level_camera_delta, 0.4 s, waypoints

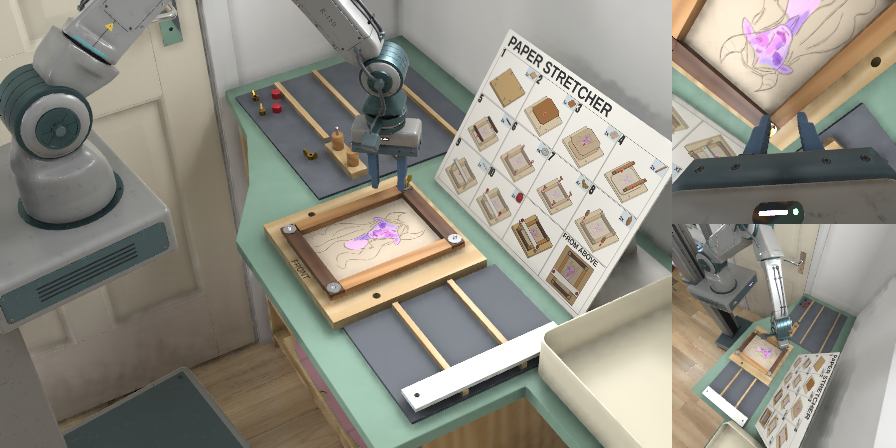R 25 1002 1297, 0 100 0, -97 0 22, 35. Base. Camera 1065, -4 64 76, 100 7 0

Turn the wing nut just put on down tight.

R496500533500500501499 B500500499
